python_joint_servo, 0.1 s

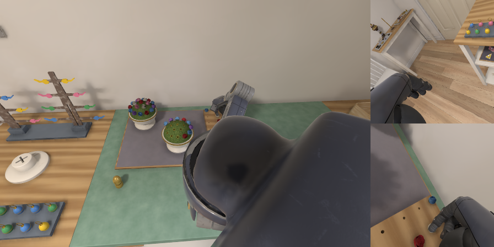R joints 68 40 16 74 12 -82 -53, 254 -721 74, -9 -14 -99, 84 -54 0, 17, tips 15 24 125, 15 69 126, 7 43 74, -10 40 66, -21 39 59. L joints 83 72 -46 100 73 -98 3, 422 442 294, 0 0 -100, -100 0 0, 96, tips 15 12 123, 21 -106 124, 4 -106 125, -13 -107 122, -28 -104 102. Torso joints 531. Base. Head -60 43. Camera 73 -72 638, 36 -63 -68, -87 -50 0
right.servo_j([1.193, 0.697, 0.288, 1.291, 0.217, -1.434, -0.929])
right.gripper.move(0.017)
right.move_thumb(0.015, 0.024, 0.125)
right.move_index(0.015, 0.069, 0.126)
right.move_middle(0.007, 0.043, 0.074)
right.move_ring(-0.010, 0.040, 0.066)
right.move_little(-0.021, 0.039, 0.059)
left.servo_j([1.447, 1.259, -0.801, 1.750, 1.269, -1.711, 0.048])
left.gripper.move(0.096)
left.move_thumb(0.015, 0.012, 0.123)
left.move_index(0.021, -0.106, 0.124)
left.move_middle(0.004, -0.106, 0.125)
left.move_ring(-0.013, -0.107, 0.122)
left.move_little(-0.028, -0.104, 0.102)
torso.move(0.531)
base.move(0.000, 0.000, 0.000)
head.move(-1.051, 0.751)

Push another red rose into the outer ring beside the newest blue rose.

right.servo_j([1.192, 0.688, 0.288, 1.281, 0.219, -1.416, -0.933])
right.move_middle(0.006, 0.043, 0.074)
right.move_little(-0.022, 0.040, 0.059)
head.move(-1.048, 0.751)
